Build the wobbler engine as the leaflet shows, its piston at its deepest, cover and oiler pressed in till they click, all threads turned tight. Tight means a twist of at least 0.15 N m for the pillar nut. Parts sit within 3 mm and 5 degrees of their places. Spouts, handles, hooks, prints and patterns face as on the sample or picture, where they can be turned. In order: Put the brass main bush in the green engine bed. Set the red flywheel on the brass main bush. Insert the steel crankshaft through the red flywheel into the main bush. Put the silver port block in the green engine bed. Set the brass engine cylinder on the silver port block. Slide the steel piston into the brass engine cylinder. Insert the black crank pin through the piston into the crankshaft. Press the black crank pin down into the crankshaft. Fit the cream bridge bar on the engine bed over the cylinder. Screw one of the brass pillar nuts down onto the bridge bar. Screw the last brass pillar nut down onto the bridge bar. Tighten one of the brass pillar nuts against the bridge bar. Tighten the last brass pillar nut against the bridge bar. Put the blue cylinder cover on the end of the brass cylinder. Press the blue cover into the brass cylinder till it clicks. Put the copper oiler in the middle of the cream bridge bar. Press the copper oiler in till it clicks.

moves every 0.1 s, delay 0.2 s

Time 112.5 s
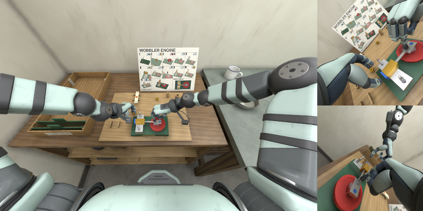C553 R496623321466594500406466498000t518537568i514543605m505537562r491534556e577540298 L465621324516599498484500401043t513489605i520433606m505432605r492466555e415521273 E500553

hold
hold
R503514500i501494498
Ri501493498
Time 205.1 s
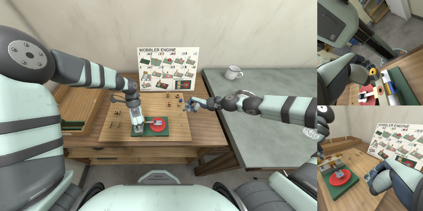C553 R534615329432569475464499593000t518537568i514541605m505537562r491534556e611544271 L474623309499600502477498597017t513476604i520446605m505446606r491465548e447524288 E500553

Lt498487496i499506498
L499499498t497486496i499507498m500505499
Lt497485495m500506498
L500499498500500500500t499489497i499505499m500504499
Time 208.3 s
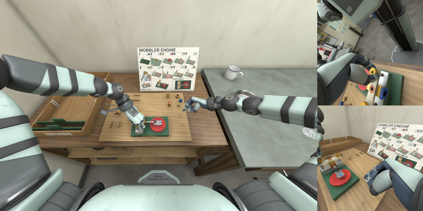C553 R534615329432569475464499593000t518537568i514541605m505537562r491534556e611544271 L474623310499600500424499565016t514474604i520447606m505445605r491466551e426526286 E500553

L501499499500556501500
L502499498500552500500r500499498
L501499498500533500500
hold
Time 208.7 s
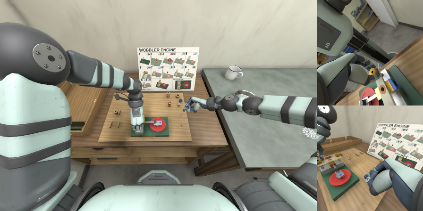C553 R534615329432569475464499593000t518537568i514541605m505537562r491534556e611544271 L474623310498600501496499600016t514475604i520447605m505445605r491465549e455524287 E500553

L500499498
hold
Lt498489497i499505499m500504499
Lt499496499i500502499m500501499
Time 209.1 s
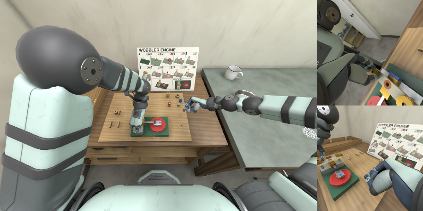C553 R534615329432569475464499593000t518537568i514541605m505537562r491534556e611544271 L474623310499600502525499597016t514475605i520447606m505445605r491464547e467524284 E500553

Lt501500500i500499500m500499500
Lt500501500
L500499498500497500500i500499500m500499500
L500499498500478500500t499501500m500499500
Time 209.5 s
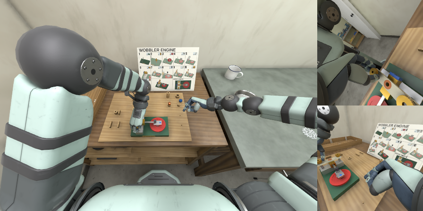C553 R534615329432569475464499593000t518537568i514541605m505537562r491534556e611544271 L474623310499600502525499597017t514476605i520447606m505445605r491464547e467524284 E500553

L499500499500457499500t499502500i500497500m500497500e435503517
L497500499500447499500t499504499i499493499m500495500r500501502
L496500499500445500500t498504499m500497500r500501504
L498500498500445500500t499502500i500497500r500501504
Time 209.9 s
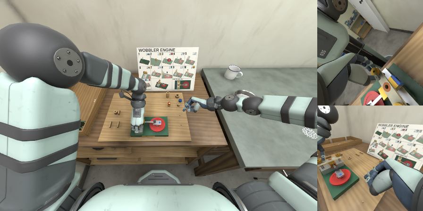C553 R533615329432569475464499593000t518537568i514541605m505537562r491534556e610544271 L474623310499600501493499600022t514479605i520444606m505443605r491464547e452524288 E500553

L500499498500445500500r500501505
L500499499500446500500r500501505e446505481
L500499499500445500500t499498500i500501500m500501500
L500499499500445499500t499494500i500505500m500505500
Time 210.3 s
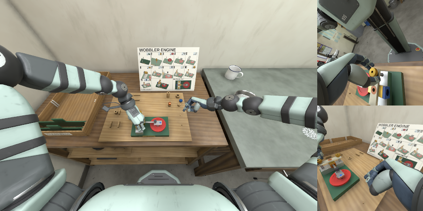C553 R534615329432569475464499593000t518537568i514541605m505537562r491534556e611544271 L474623310498600500422499563030t513482605i520439605m505440605r491466551e426526285 E500553

L499500499501446500500i500506500
L500500499500445500500t500495500i500506500m500505500
L501499499500449500500t500495500i500506500m501500500
L500499500501468500500t500495500i500501500
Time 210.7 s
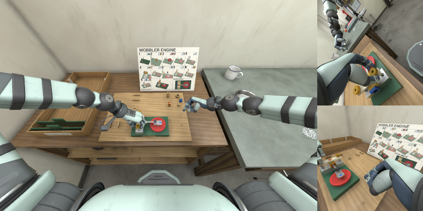C553 R534615329432569475464499593000t518537568i514541605m505537562r491534556e612544271 L474623310500600499401500486022t512477605i520443606m505443605r491466555e410526275 E500553

L499499501501492500500t501495499i499503499m500504499
L499500501500520500500t502490497i499505498m499507498r500500498
L498500501500543500500t502486495i499507498m499509497
L498500500500553500500m499507497r500500497
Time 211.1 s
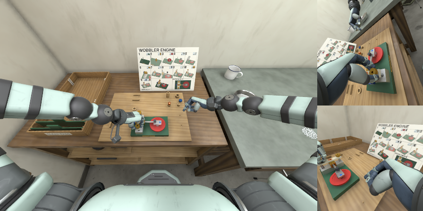C553 R534615329432569475464499593000t518537568i514541605m505537562r491534556e611544272 L474623310500600499418500442019t512475605i520446606m506442606r491466555e411523272 E500553

L499500500500555500500t499485495i499508498m500508497
L499499500500556500500t497487495r500500498
L500499500500556500500t497487496r500500498
L500499500500556500500
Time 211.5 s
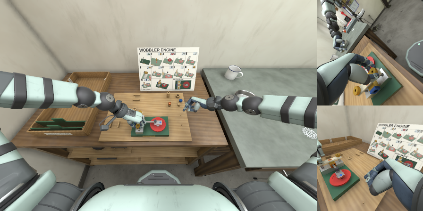C553 R534615329432569475464499593000t518537568i514541605m505537562r491534556e611544271 L474623310499600499400499509015t515473604i521446605m505444605r491466552e413526278 E500553

L500499499500556500500r500500498
L501499499500557500500
L501499499500555500500r500499498
L501499498500555500500
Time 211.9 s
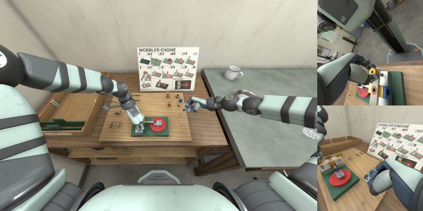C553 R534615329432569475464499593000t518537568i514541605m505537562r491534556e611544271 L474623310498600501439498579015t514474604i521447605m505444605r491466550e432526287 E500553

L502499498500552500500
L501499498500533501500
L501499498500513500500t498485495i498506498m500507498r500499499
hold
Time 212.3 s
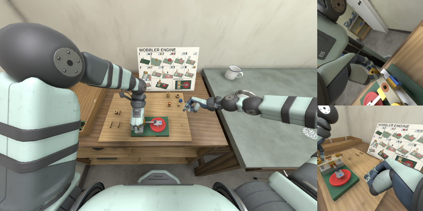C553 R534615329432569475464499593000t518537568i514541605m505537562r491534556e611544271 L474623309499600502514499599016t514475605i521448605m505445605r491465548e462524285 E500553

hold
Lt497489496i499505498m500505498
Lt499496499i500502499m500502499
Lt501500500i501500500m500500499
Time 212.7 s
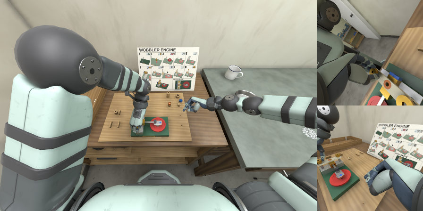C553 R534615329432569475464499593000t518537568i514541605m505537562r491534556e611544271 L474623310499600502526499597016t514475605i520447605m505445605r491464547e467524284 E500553

L500499498500496500500t500501500i500499500m500499500
L500499498500477500500m500499500
L499500498500457500500t499501500i499499500m500499500
L497500499500446499500t499502500i500497500m500497500e422506513
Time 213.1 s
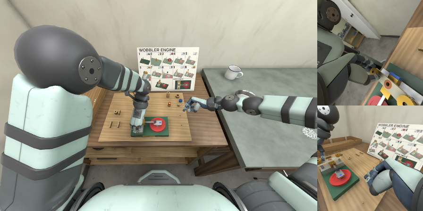C553 R534615329432569475464499593000t518537568i514541605m505537562r491534556e611544271 L474623310499600501524499597019t516477605i521446605m506444605r491464547e466524284 E500553

L497500499500444499500t499505500i499493500m500495500r500501503
L498500498500445500500t499504499m500496500r500501504
L499499498500445500500i499497500m500498500r500501505
L500498499500446500500t499500500r500501505
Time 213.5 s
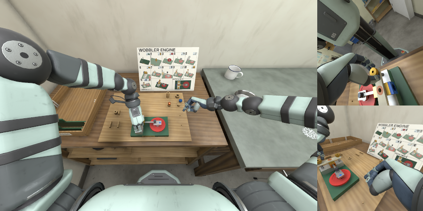C553 R534615329432569475464499593000t518537568i514541605m505537562r491534556e611544271 L474624309499600501454499589025t514480605i521442606m506441605r491465548e437525288 E500553

L500499499500446500500t499497500i500502500m500502500r500501504e455504477
L500500499500446500500t499495500i500506500m500505500
L500500499500445500500t499495500m500505500
L500499499500445500500t500496500i500506500m500505500
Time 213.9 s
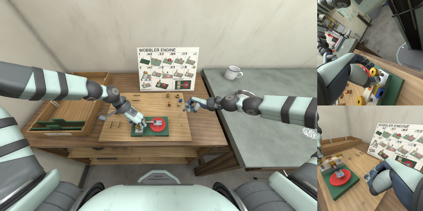C553 R534615329432569475464499593000t518537568i514541605m505537562r491534556e611544271 L474623310499600499404499526029t513481605i520439606m506440605r492466554e415527280 E500553

L500499499501449500500t500496500i500506500m499500500
L500499500501467500500t500496500i500501500
L500500500501491500500t500496500m500500499
L499500501500521500500t501496499i499505499m500504499
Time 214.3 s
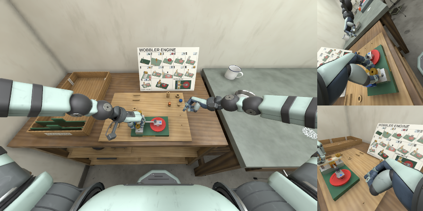C553 R534615329432569475464499593000t518537568i514541605m505537562r491534556e611544271 L474623310500600499413500450019t513476605i520445606m506443606r492467555e409524272 E500553

L498500501500543500500t501490497i499508498m500507498r500499498
L498500501500554500500t501486495i499509497m500508497r500500497
L499500500500556500500i499509497
L499499500500556500500m500507498r500500498
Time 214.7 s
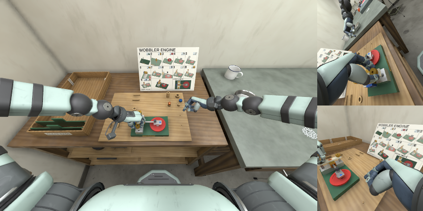C553 R534615329432569475464499593000t518537568i514541605m505537562r491534556e611544272 L474623310500600499409499460018t513476605i520446606m505443605r492467555e409526274 E500553

L499499500500557500500r500500498
L500499499500556500500r500500498
L500499499500556500500
L500499499500556500500t499487496r500500498
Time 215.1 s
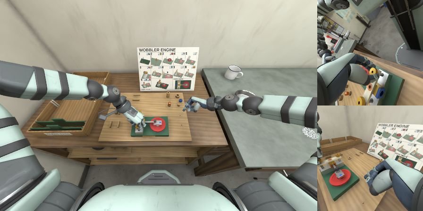C553 R534615329432569475464499593000t518537568i514541605m505537562r491534556e611544271 L474623310499600500408499539016t514474604i520446606m505444605r492466552e420527283 E500553

L501499499500555500500
L501499499500555500500
L501499498500552500500r500499498
L501499498500533500500
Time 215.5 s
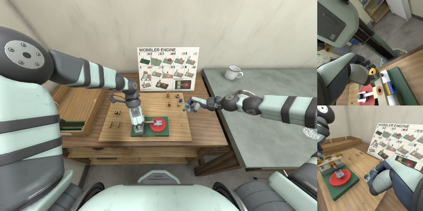C553 R534615329432569475464499593000t518537568i514541605m505537562r491534556e611544271 L474623310499600501476499597016t514475604i520447605m505445605r492466549e446524288 E500553

L501499498500512500500
hold
Lt496487496m500505498r500499499
Lt497490497i499505499m500504499r500499500
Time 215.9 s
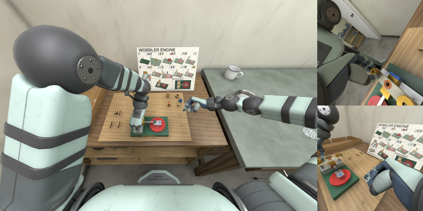C553 R534615329432569475464499593000t518537568i514541605m505537562r491534556e611544271 L474623310499600501525499597016t516475604i521447605m505446605r492465547e466524284 E500553

Lt499496499i500502499m500501499
Lt501500500i500499500m500500499r500501501
Lt500501500m500499500r500501500
Lt500501500i500499500
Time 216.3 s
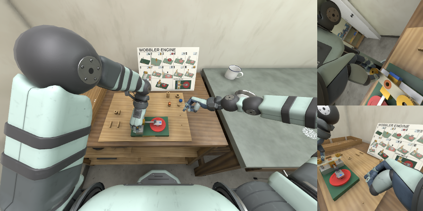C553 R534615329432569475464499593000t518537568i514541605m505537562r491534556e611544271 L474623310499600501525499597017t515475604i521447606m505445605r492464547e466524284 E500553

Lm500499500
Lt499502500i500497500m500497500
Lt498505500i499494500m500496500r500500502
Lt497505500r500501505
Lt498503500i499497500r500500506
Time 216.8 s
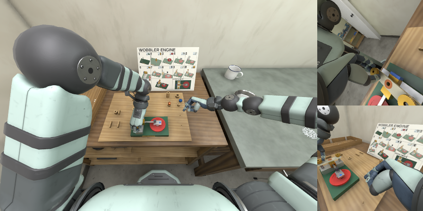C553 R534615329432569475464499593000t518537568i514541605m505537562r491534556e611544271 L474623310499600501525499597021t516478605i521444606m505443605r492465547e466524284 E500553

Lr500501505
Lt499500500r500500503
Lr500500502
hold
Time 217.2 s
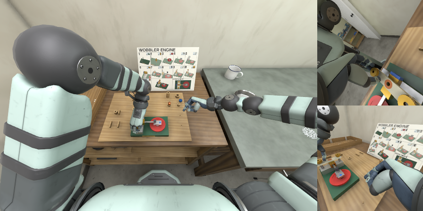C553 R534615329432569475464499593000t518537568i514541605m505537562r491534556e611544271 L474623310499600501525499597029t513482605i520439606m505440605r492466553e466524284 E500553

L499500499500496500500r500500501
L499500499500478500500
L498500499501457500500e436503517
L496500499500447500500
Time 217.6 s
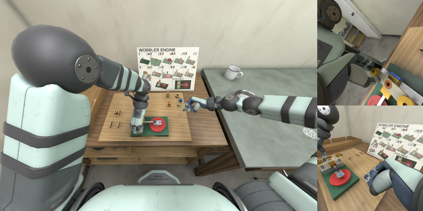C553 R534615329432569475464499593000t518537568i514541605m505537562r491534556e611544271 L474623310499600501520499598030t513482605i520439606m505440605r492466555e465524285 E500553

L496499499500445499500
L498499498500445499500
L500499498500445500500
L500499498500446500500
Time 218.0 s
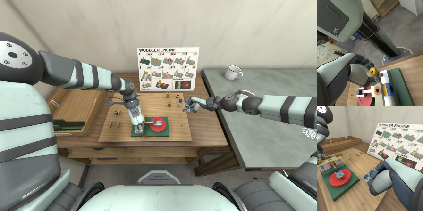C553 R534615329432569475464499593000t518537568i514541605m505537562r491534556e611544271 L474624309499600501445499583030t513482605i520439606m505440605r492466555e437526288 E500553

L500499499500446500500t500498500i500503500m500502500
L500500500500445500500t500494500i500506500m500505500
L500500499500445500500i500506500e474501478
L500499499500445500500t500495500i500506500m500505500
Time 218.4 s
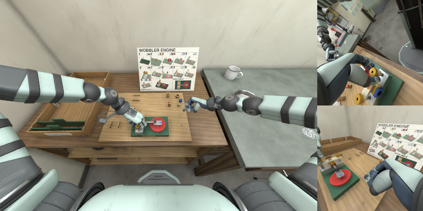C553 R534615329432569475464499593000t518537568i514541605m505537562r491534556e611544271 L474623310499600499404499527029t513482605i520440606m505440605r492466555e414527280 E500553

L500499499501449500500t500495500i500505500m500500499
L500499500501468500500t500496500i500501500m500500499
L499500500501492500500t500498499i499504499m500503499
L499500501500521500500t501493498i499506498m500507499r500500499
